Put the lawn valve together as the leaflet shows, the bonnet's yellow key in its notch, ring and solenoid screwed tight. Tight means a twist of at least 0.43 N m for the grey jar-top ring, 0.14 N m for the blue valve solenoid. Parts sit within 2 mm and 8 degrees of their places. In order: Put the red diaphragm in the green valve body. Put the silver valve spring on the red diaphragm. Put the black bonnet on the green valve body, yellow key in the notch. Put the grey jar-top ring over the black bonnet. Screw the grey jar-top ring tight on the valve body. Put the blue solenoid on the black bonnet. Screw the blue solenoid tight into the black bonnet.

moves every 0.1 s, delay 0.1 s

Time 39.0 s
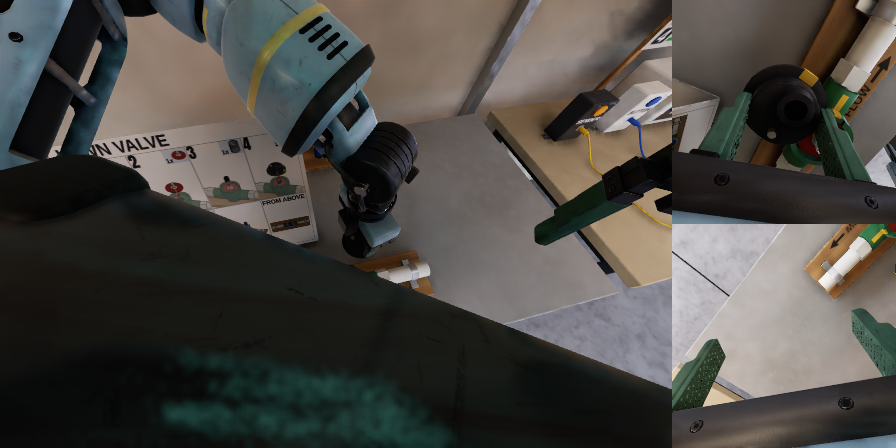C562 R564549267500600500407500537110e627525235 L509603292500600500545500411056e451507322 E522562

L487501458500489500500
L491501469500492500500
L495501483499496500500
hold
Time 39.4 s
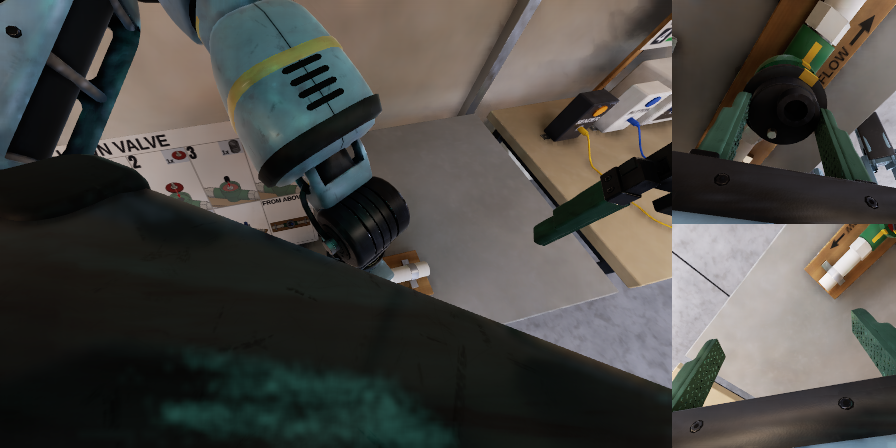C562 R564549267500600500407500537110e627526235 L504604275500600501557500418056e459504319 E522562

hold
L500500501500499500500
hold
hold
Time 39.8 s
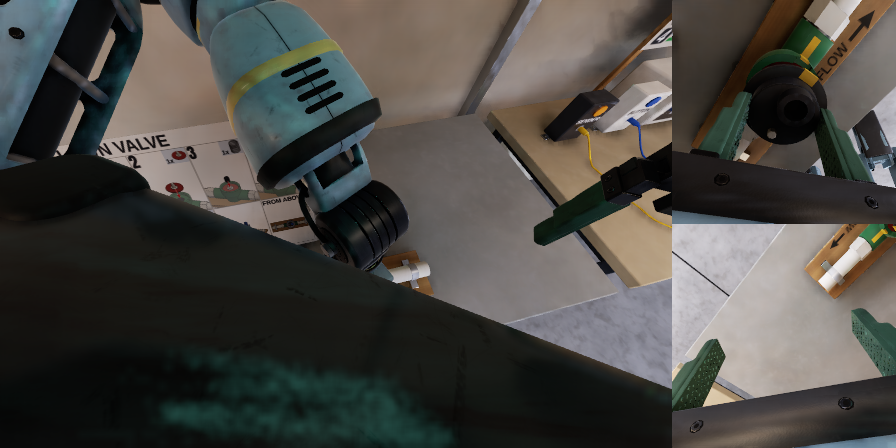C562 R564549267500600500407500537110e627526235 L504604275500600500558500418056e459504319 E522562

L500510500
L500520501
L500520501e510511501
L500513500
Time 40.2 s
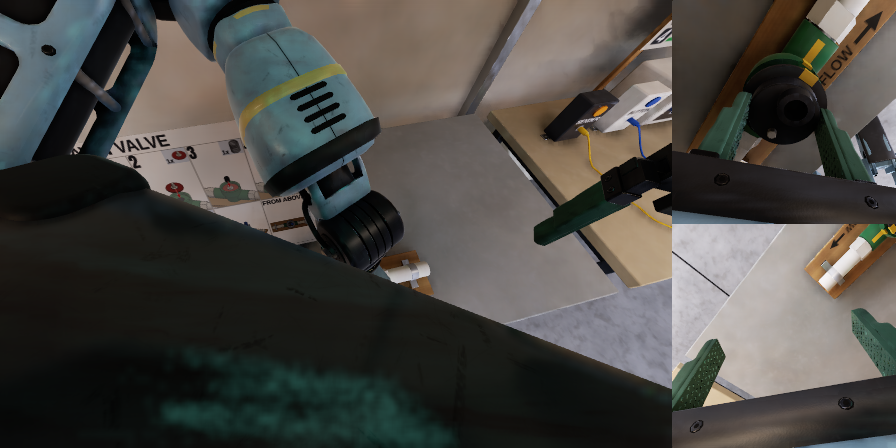C562 R564549267500600500407500537110e627526235 L504609275500600500558500418056e461507319 E522562

L500506500
L500502500
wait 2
L499501500
L498500501
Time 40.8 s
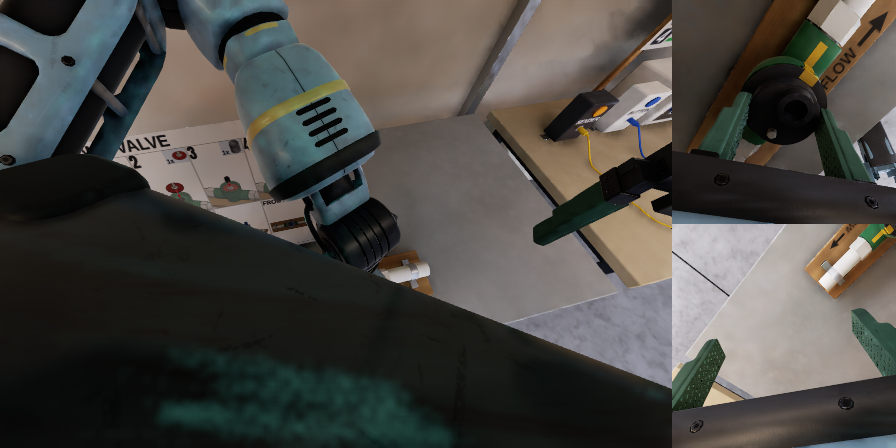C562 R564549267500600500407500537110e627526235 L504612275500600499558499418056e463509320 E522562

hold
hold
hold
L500500500500499500517
hold
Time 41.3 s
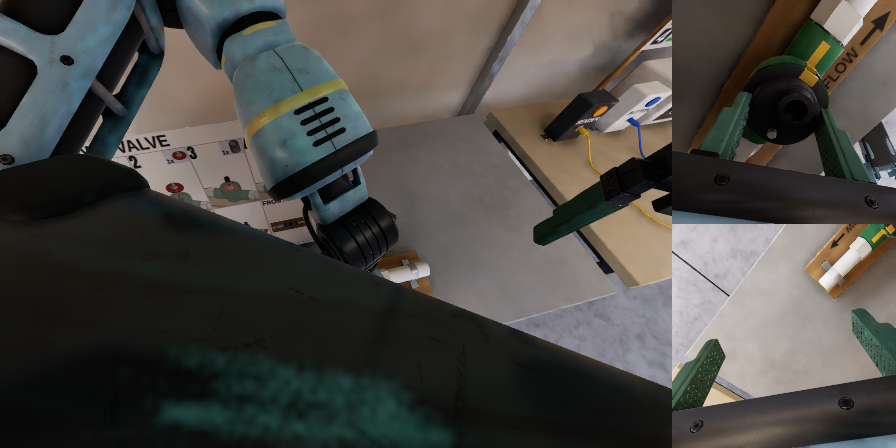C562 R564549267500600500407500537110e627526235 L504611275500600500558500418056e462509320 E522562

hold
hold
L500498500
L500488499
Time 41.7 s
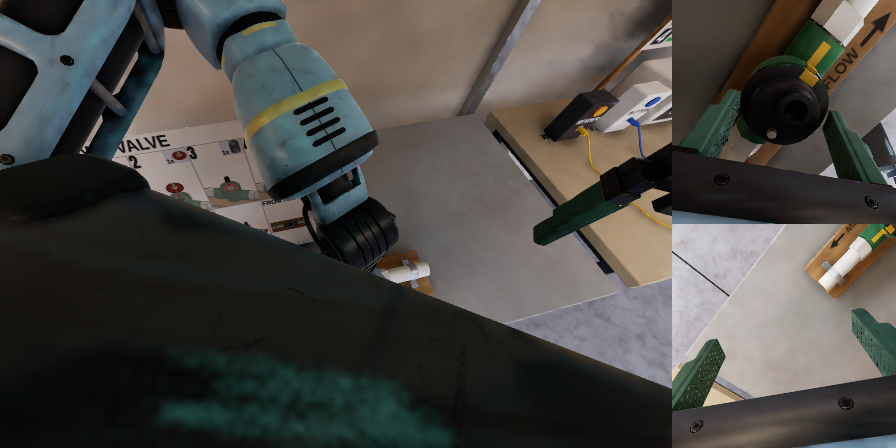C562 R564549267500600500407500537110e627526235 L504611275500600500558500419073e462509320 E522562

L500477499
L499474500
L499478500
L500487500
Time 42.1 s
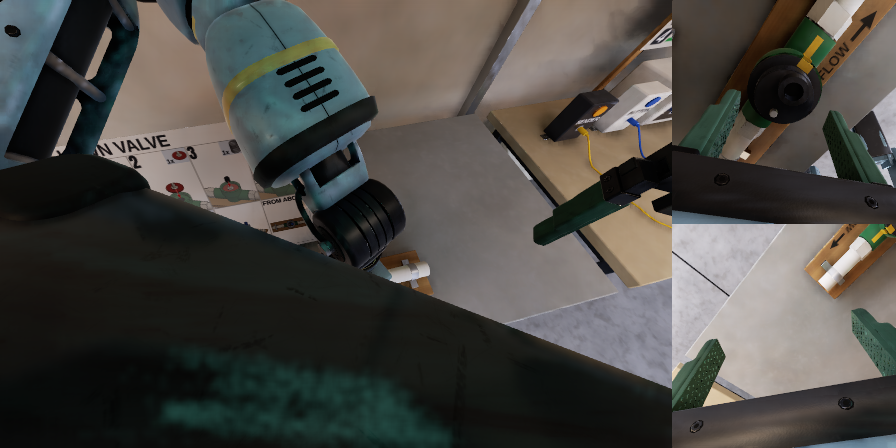C562 R564549267500600500407500537110e627526235 L503602275501600500559500419073e459504319 E522562

hold
hold
hold
L500500500
B500498505
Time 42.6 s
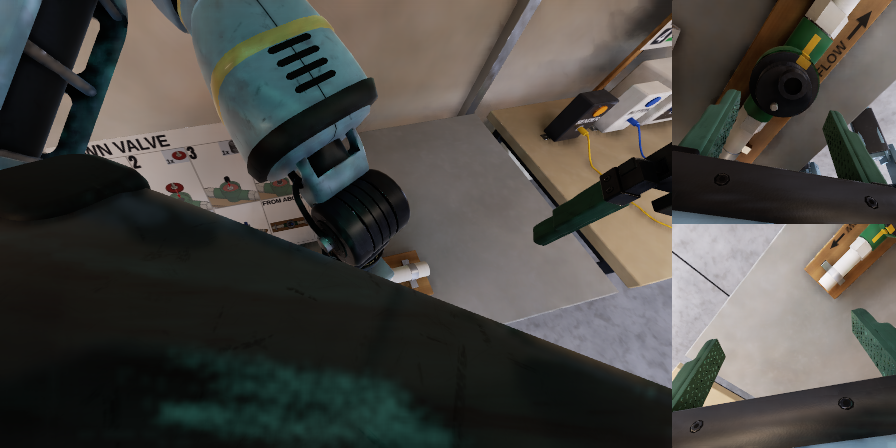C562 R564549267500600500407500537110e627526235 L504600275500600500559500419073e457502318 E522562

B500495513
B499491522
B499488530
B499485538
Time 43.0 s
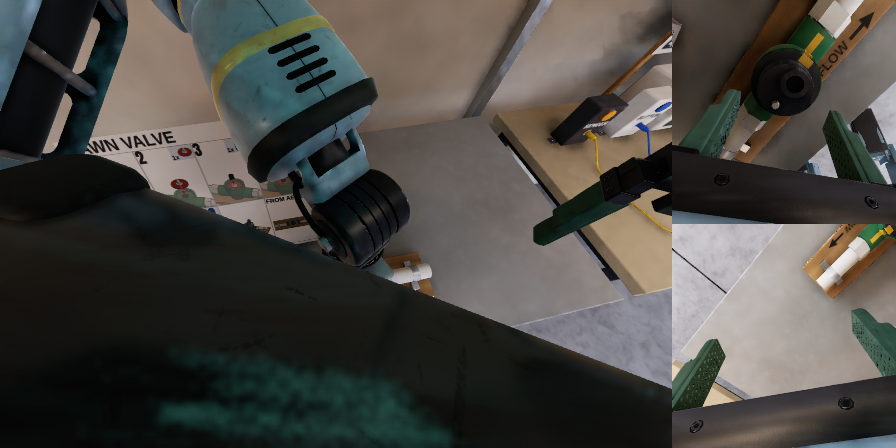C563 R564549267500600500407500537110e628526237 L504600275500600500558500419073e456502318 E522562

B499482546
B499479554
B499477560
B500475566
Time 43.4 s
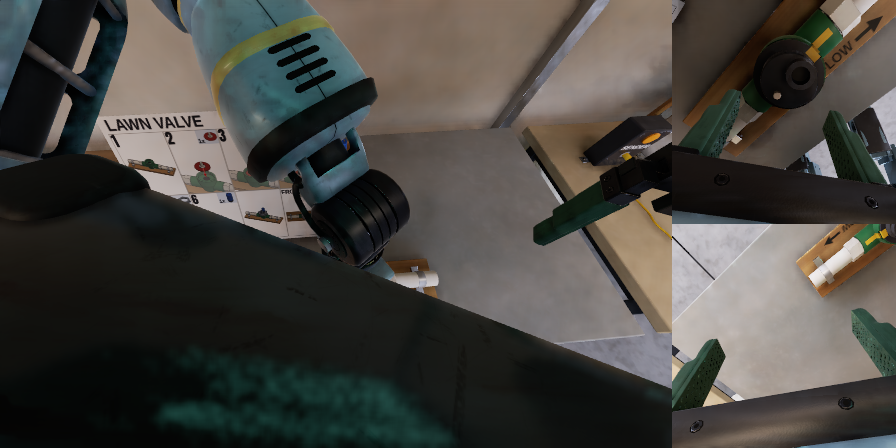C562 R564549267500600500407500537110e627526235 L504600275501600500558500419073e457502318 E522562

B500473571
B500471575
B499470578
B499469580
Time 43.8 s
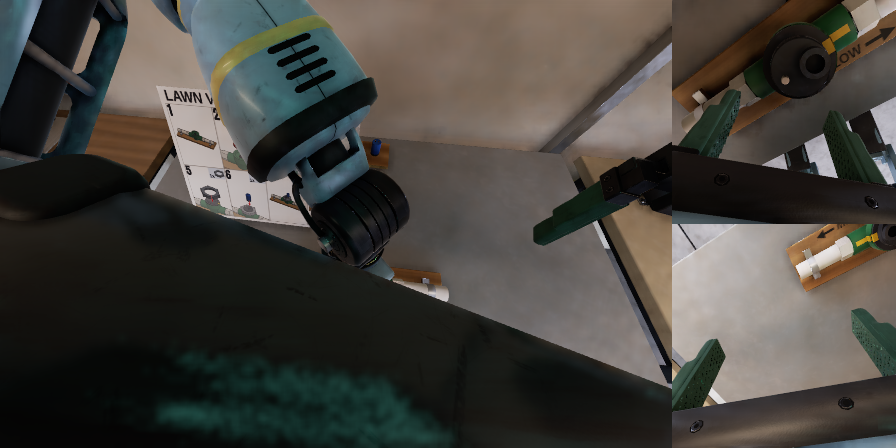C562 R564549267500600499407500537110e627526235 L504600275501600500558500419073e457502318 E522562

B500469582
B500469581
B500469580
B499470578
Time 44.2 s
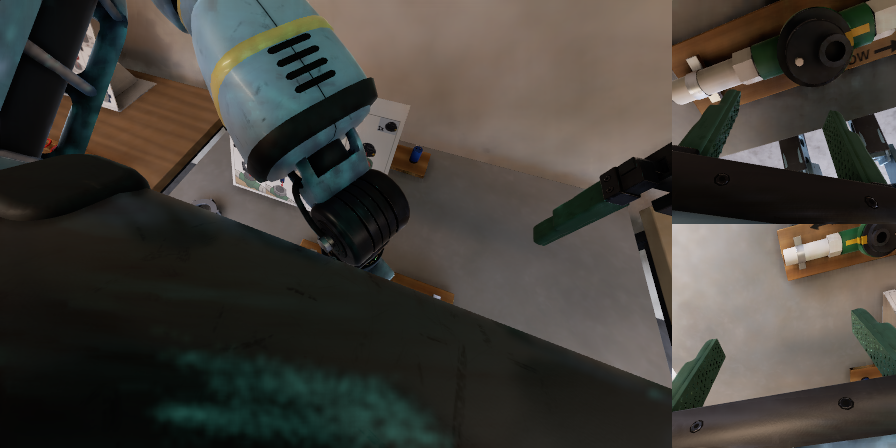C562 R564549267500600499407500537110e628526239 L504600275501600500558500419073e455502317 E522562

B499471576
B499473571
B500474566
B500476561
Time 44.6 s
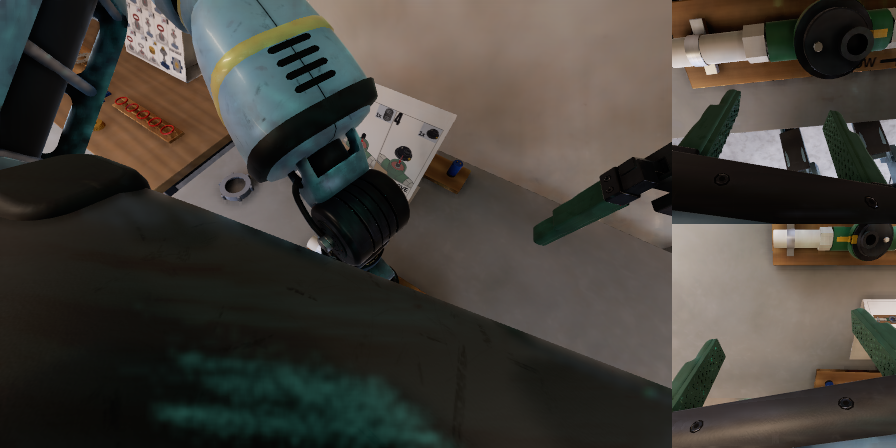C562 R564549267500600500407500537110e627526236 L504600275500600500558500419073e457502319 E522562

B499479555
B499482548
B499485541
B499488532
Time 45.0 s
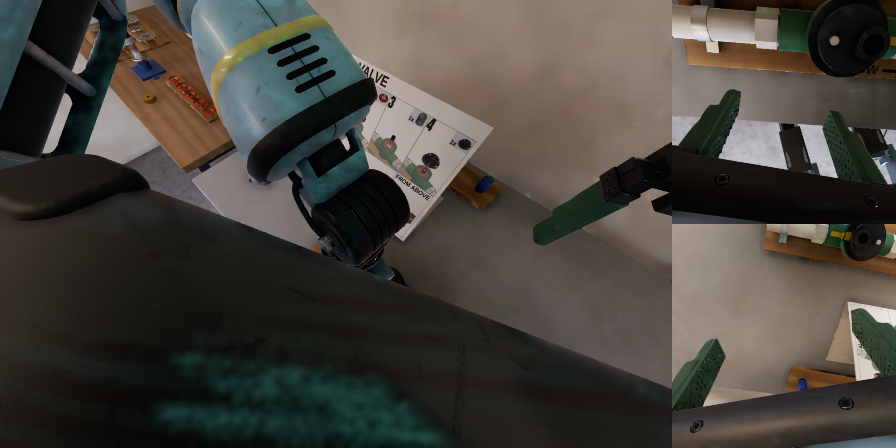C562 R564549267500600500407500537110e627526235 L503600275500600500558500419073e457502319 E522562

B500491523
B500494515
hold
hold
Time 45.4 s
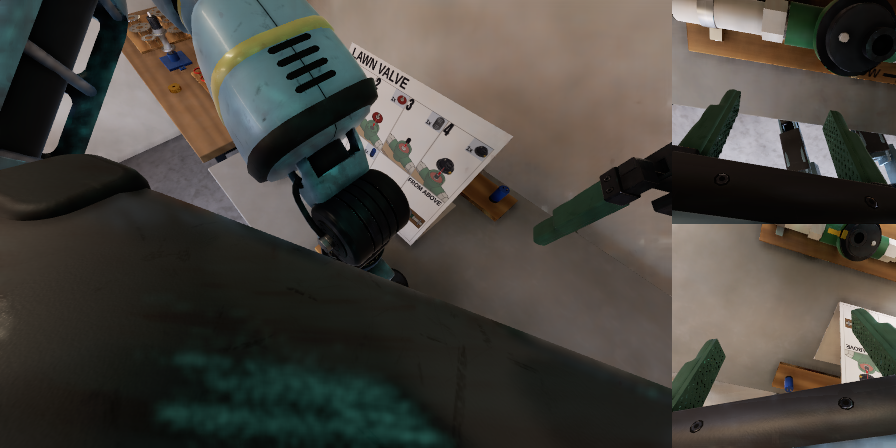C562 R564549267500600500407500537110e627526235 L503600275500600500558500419073e457502318 E522562

hold
B500500501 E492493
E471475
E447455
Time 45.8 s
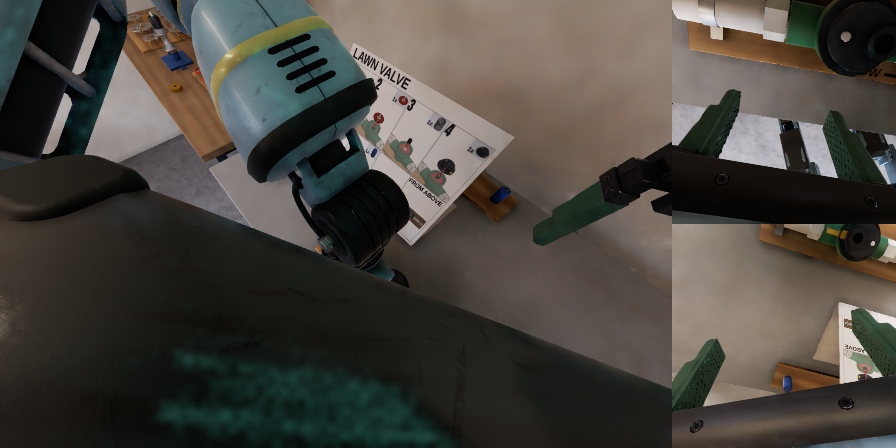C562 R564549268500600500407500537110e627526236 L503600275500600500559500419073e456502318 E522562

E434445
E443454
hold
hold
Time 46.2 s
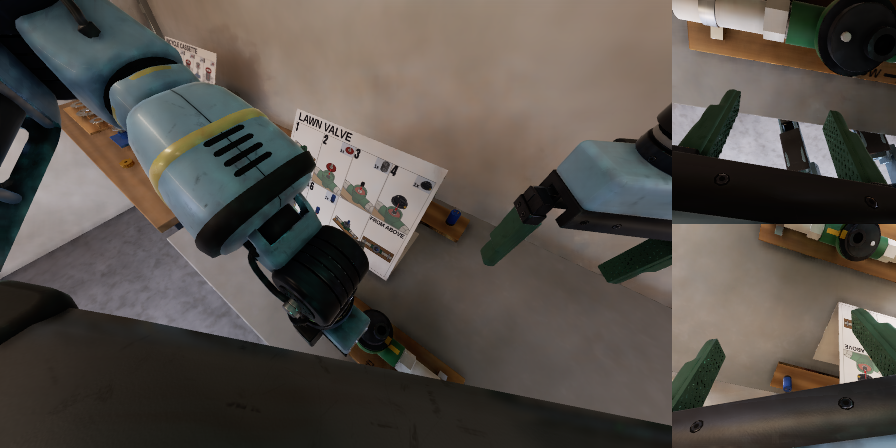C551 R554553279500600500401500514110e623529263 L493604272500600500576500435073e437506302 E508550

hold
hold
hold
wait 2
R509509510500501500495e509499490 L490502510500504500505
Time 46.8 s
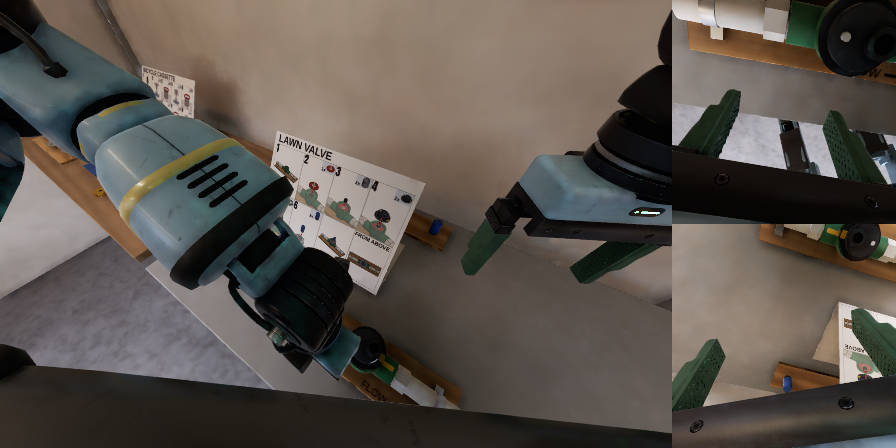C548 R551554281500600500400500509110e621530269 L491605271500600500580500439073e434507298 E505548

R519518521500503500488e516499481 L479504522500507500500
R526524529500504500500e519500477 L470505530500510500500
R530527534500504500492e517508480 L465505535500512501503
R532529535500504500500e513514485 L463506536500513501500
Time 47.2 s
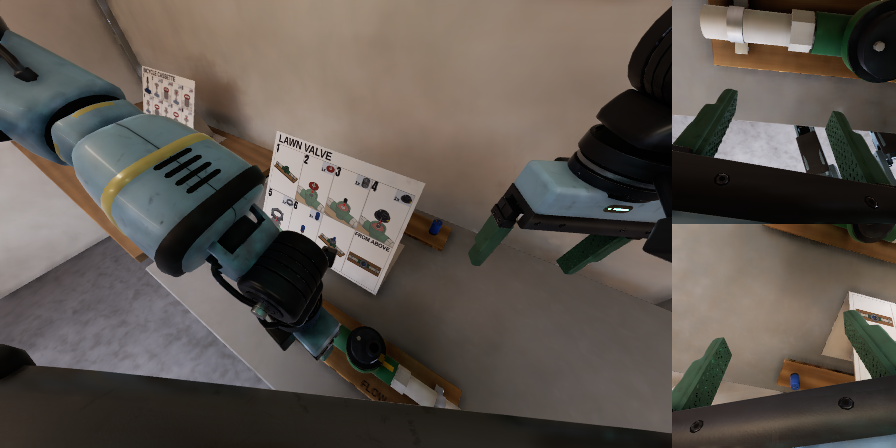C548 R558560289500600499401500512098e626530262 L483606278501600500573499432078e422508298 E505548

R532530535501504500493 L464506537500513500504
R532531535501504500500 L463506536500513500500e453520489
R532529536501504500492 L463505537500512501503e451526488
R530530537500504499500 L462506536500512501500e457531487
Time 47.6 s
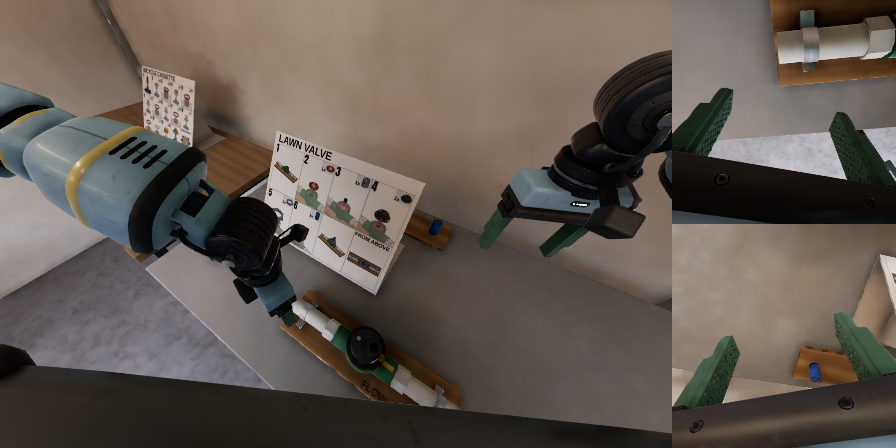C548 R572573304500600499402500518083e631537257 L468609294501600500559499419085e402513294 E505548

R527531538500505499492 L463506536500513500504e464523485
R521532541501505500500 L463506536500513500500
R515533543501505500492 L464506535500513500503
R507532545501504500500 L463505536500513500500e481512489
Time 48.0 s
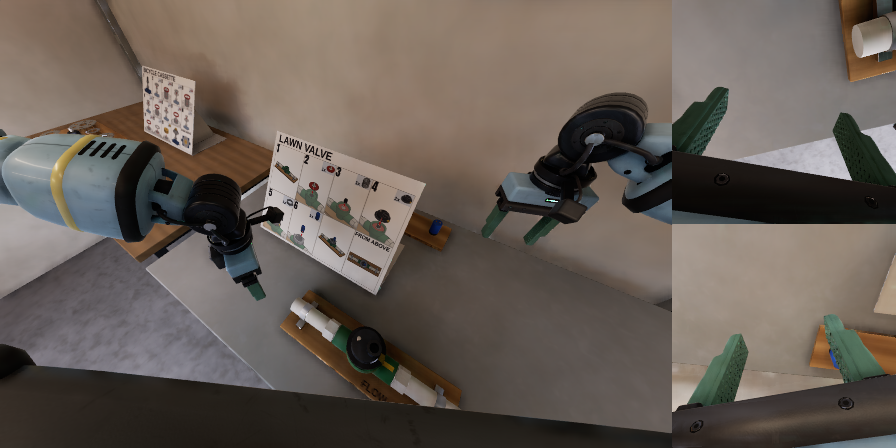C548 R584587321500600499403500525067e629542259 L452612310501600499543499409092e386524288 E505548

R498532546501504500492 L463506536500513501503
R490530546501505499500 L464506536501513500500
R484529546501505499493 L465505536501513500504
R479529545501504500500 L464506535500513500500
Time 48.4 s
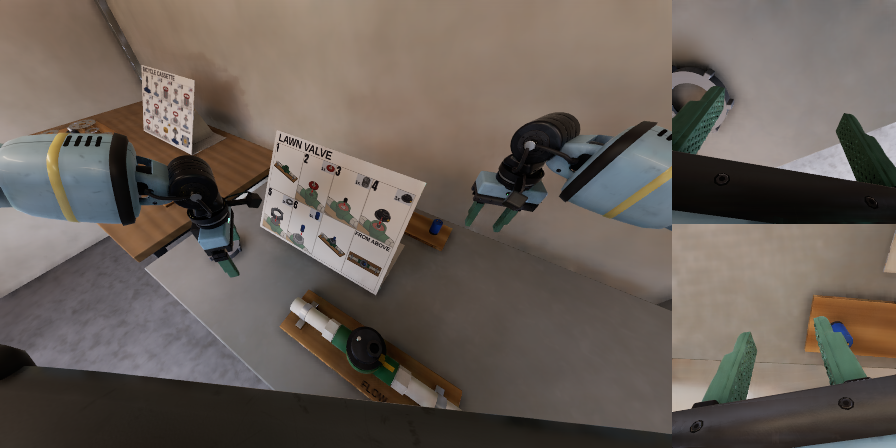C548 R585600340500600499405500532051e619547271 L436613326501600500524500403098e379528283 E505548

R478527543501504500496 L465507535500513500504
R480522537501504500500 L468514533500514500500
R485516527 L473521528500514500500
R491509514501501500500 L484525517501511500500e507511507
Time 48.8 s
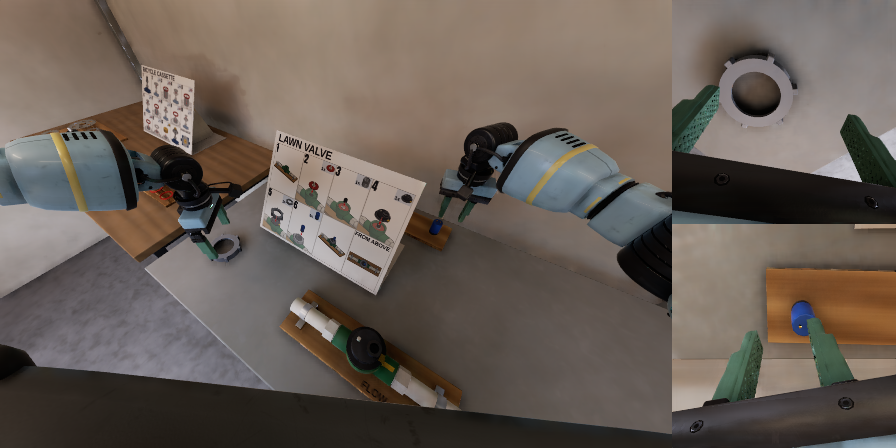C549 R576612359500600499407500538040e597553286 L419619343500600499502499400106e380535285 E505548

L494524506501508500500
L499514501501505500500
hold
hold
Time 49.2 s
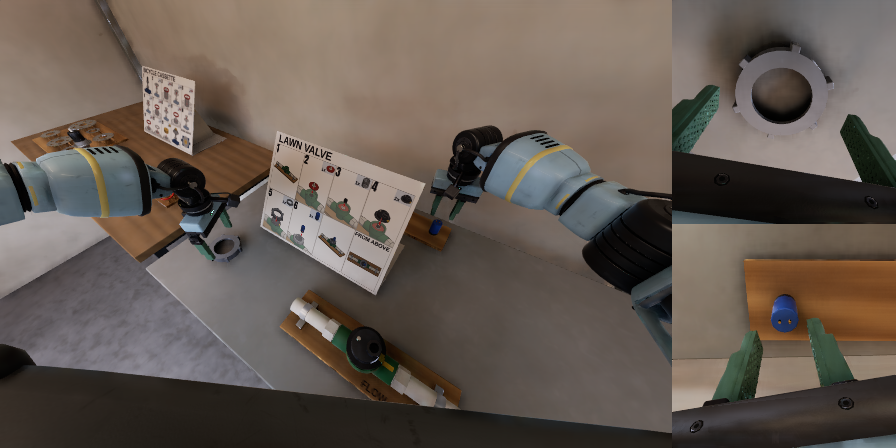C548 R575614361500600500408500538040e595553287 L416627346500600500491500400106e381538287 E505548

hold
hold
hold
L501500500
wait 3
L500511501500501500500
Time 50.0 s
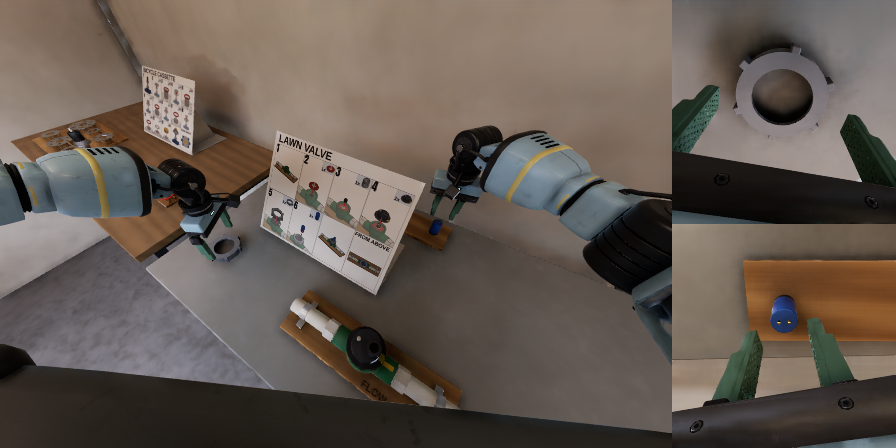C548 R575614361500600500408500538040e595553287 L417627346500600500491500400106e381538287 E505548

L500521501500503500500
L500523501
L500518501
R500500500 L500511500
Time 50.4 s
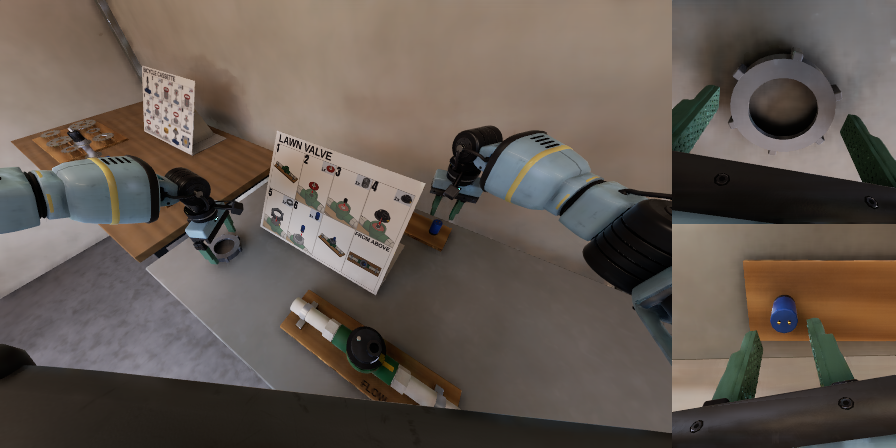C548 R575614361500600500408500538040e595553287 L417634346500600500488500401106e383541288 E505548

hold
hold
hold
L500500500500500500460
L500500500500500500460
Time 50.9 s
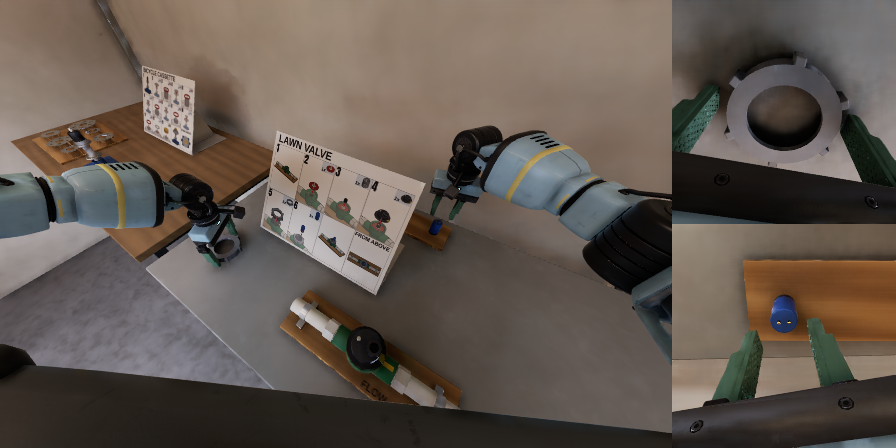C548 R575614362500600500408500538040e595553287 L417637346500600500488500401106e384543289 E505548

L500500500500500500460
L500500500500500500460
L500500500500500500490
L500500500500500500490
L500500500500500500490
hold
L500491500
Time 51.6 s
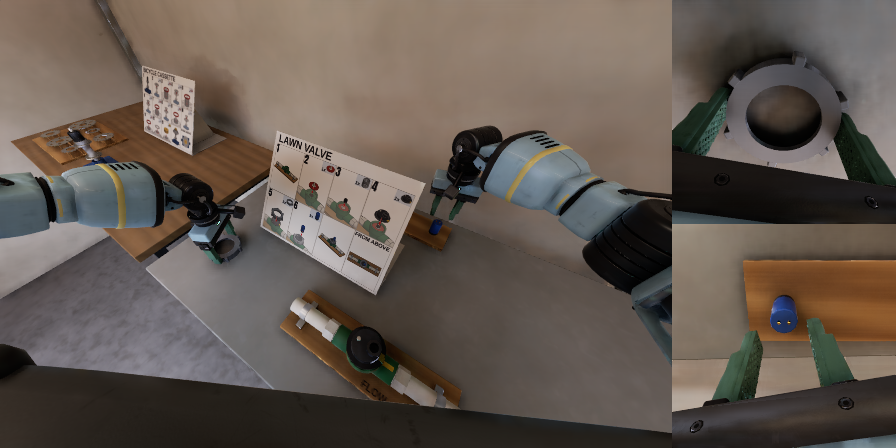C548 R575614361500600500408500538040e595553287 L417637346501600500488500401087e384543289 E505548

L500476500
L501460499500499500500
L503450497500498500500e492475492
L510450493500494500500e494473492
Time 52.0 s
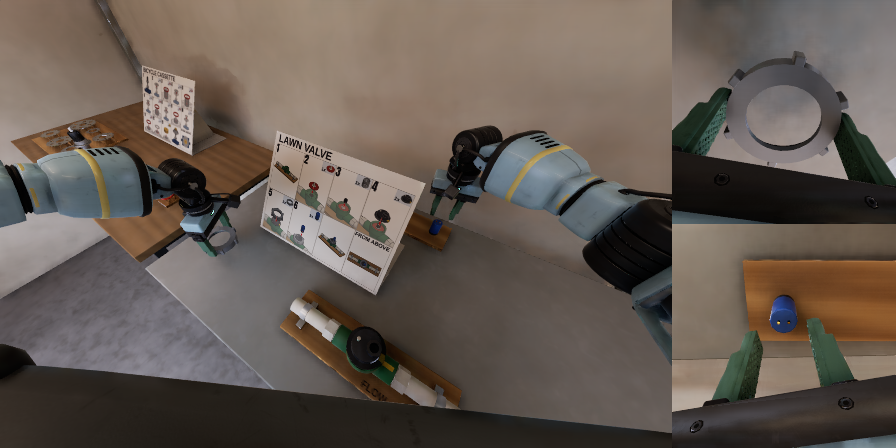C548 R575614361500600500408500538040e595553287 L417624346501600500489500401087e381538286 E505548

L521457485499487500500
L533469478499481501500
L541483472500477501500
L545493470500474500500
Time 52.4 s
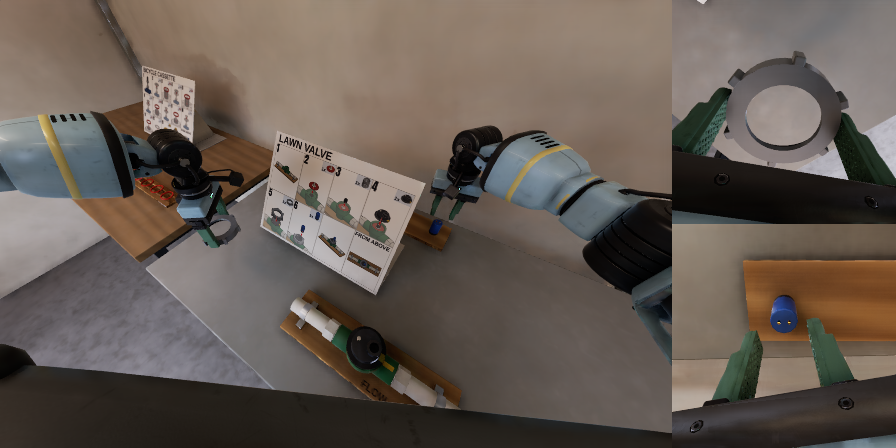C548 R575614361500600500408500538040e595553287 L428608339500600500512500401087e380528284 E505548

L546498470500473499500e514490510
L545500469499473500500e519489511
L546500469500472500500e521489513
L546501469500472500500e525492515
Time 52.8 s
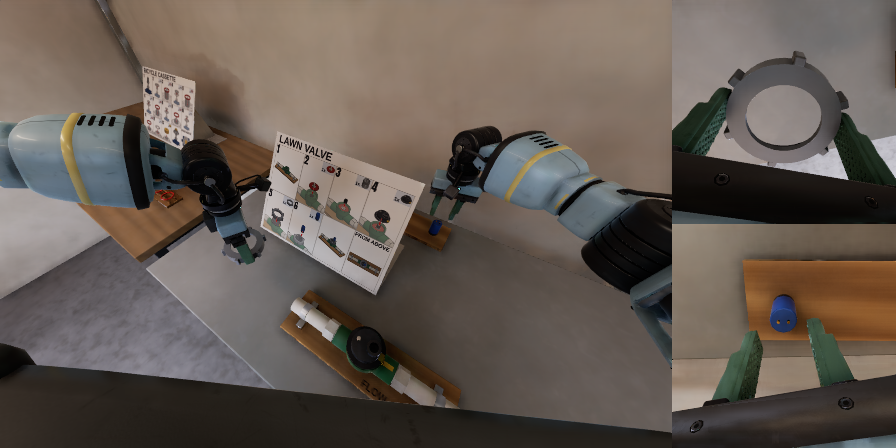C548 R575614362500600500408500538040e595553287 L447607325500600500550500413087e385524287 E505548

L546499469500473499500e528491515
L546500468500473499500
L547499469500472500500
L546500469500472500500
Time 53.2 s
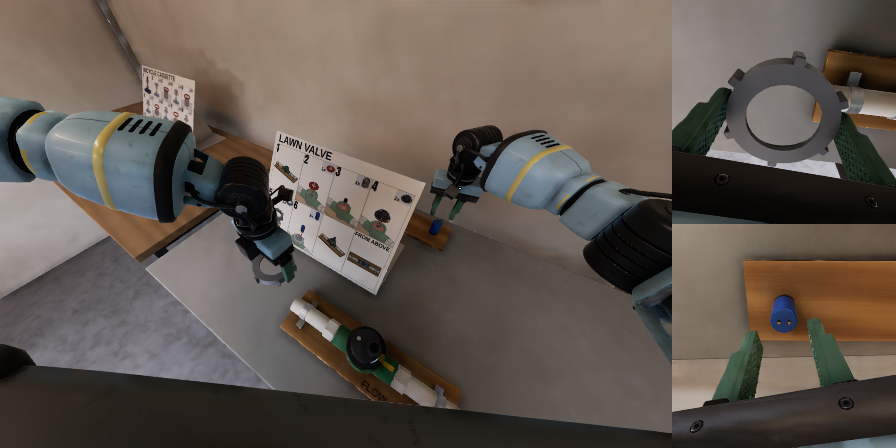C548 R575614361500600500408500538040e595553287 L470607309500600500583500445087e402519296 E505548

L546500469500473499500
L546500468500473499500e545495512
L546500468500473499500e550493509
L547499468499472500500
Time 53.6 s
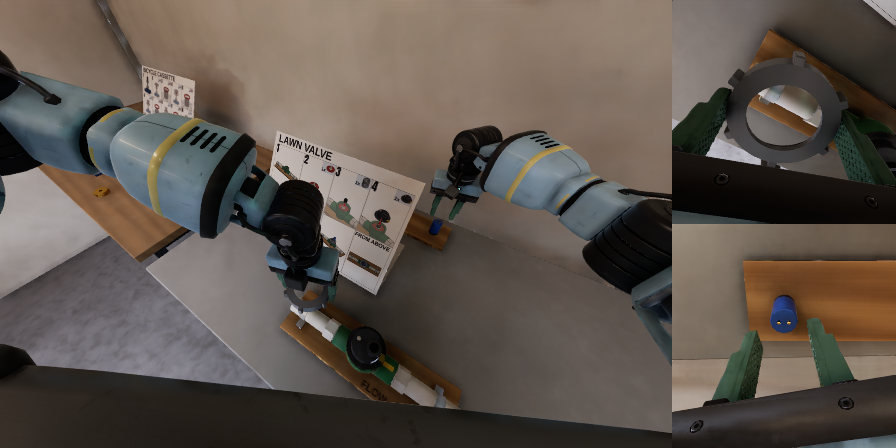C548 R575614361500600500408500538040e595553287 L490607296500600501598500482087e422516301 E505548

L546499468499472500500
L541499472500476499500
L532500477500481499500
L520500485500488499500
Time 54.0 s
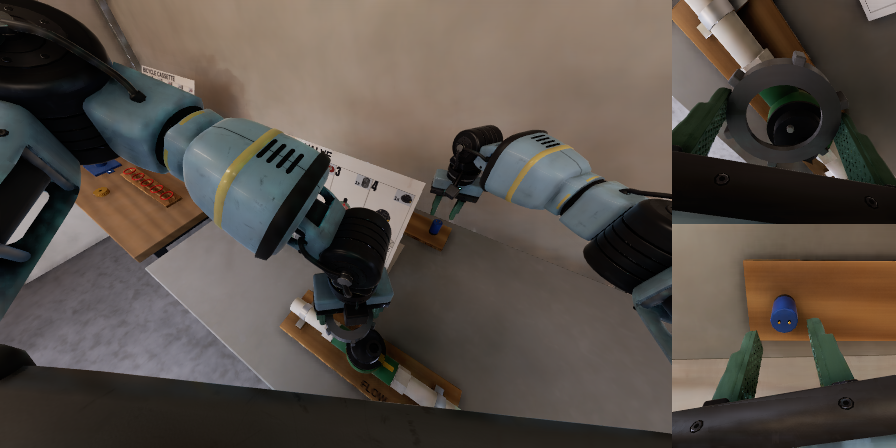C548 R575613361500600500408500538040e595553287 L505607285500600500599500515087e438515302 E505548

L508500494500495500500
L501500499
hold
hold
hold
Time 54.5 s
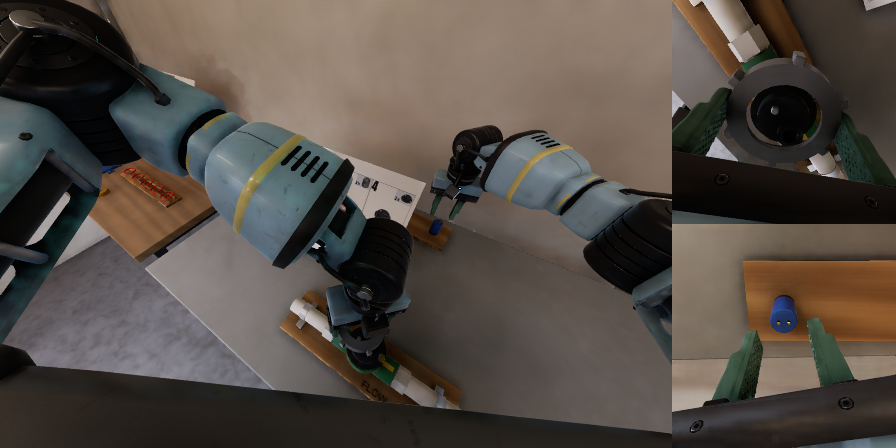C548 R575613361500600500408500538040e595553287 L509607282500600500597500522087e444515301 E505548

L504503492
L508507484
L508514484500500500500
L505518490
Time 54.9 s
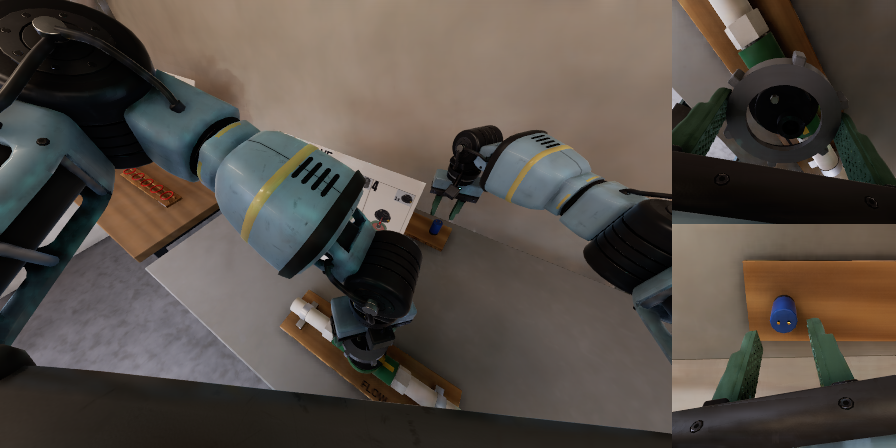C548 R575613361500600500408500538040e595553287 L511609278500600500597500522087e447516301 E505548

L502519496
L501517499
L500514500e506505500
L500510500500503499500
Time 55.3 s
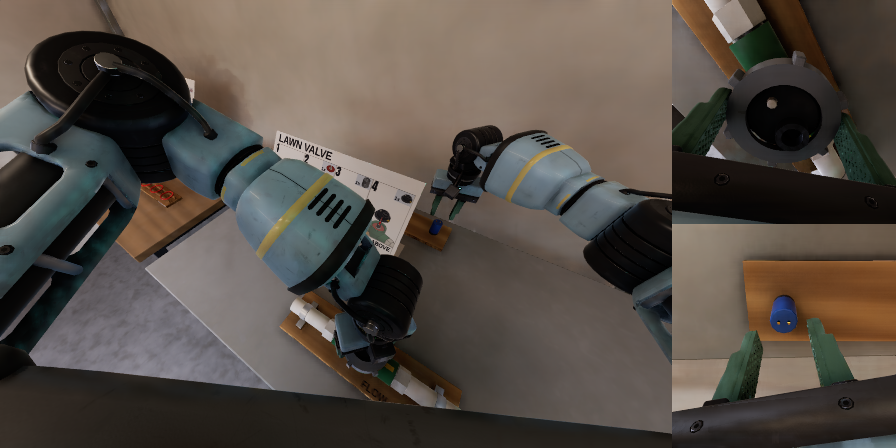C548 R575613361500600500408500538040e595553287 L512617276500600500597500522087e452521302 E505548

L500505500500522500500
L500502500500543500500
L500501499500553500500
L499501499500551501500e501501500
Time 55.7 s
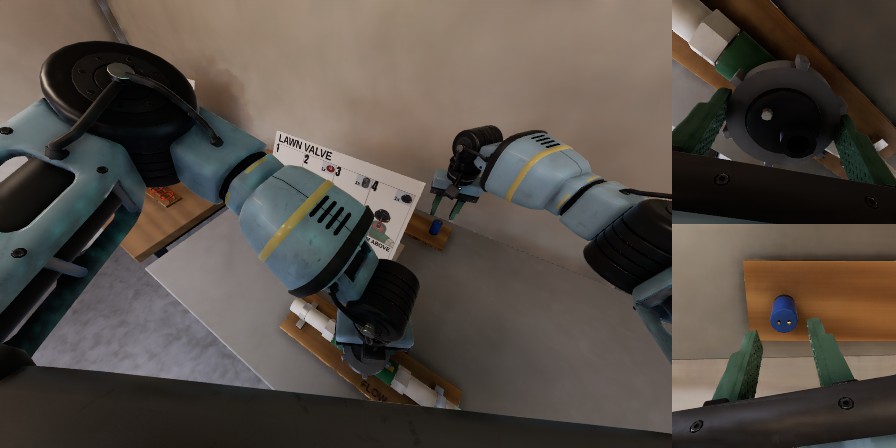C548 R575614361500600500408500538040e595553287 L512618276501600500598499480086e452522302 E505548

L499501500500533500500
L498501500
L498501500
hold
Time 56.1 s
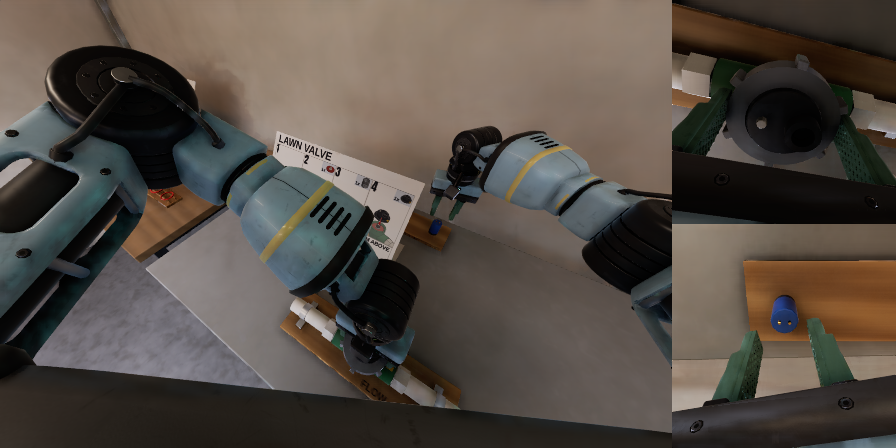C548 R575614362500600500408500538040e595554287 L512619276501600500583499445086e452523302 E505548

hold
L498499500
L498497500
L498496500
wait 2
L498498500
L498500500500504501500
L498501500501523501500
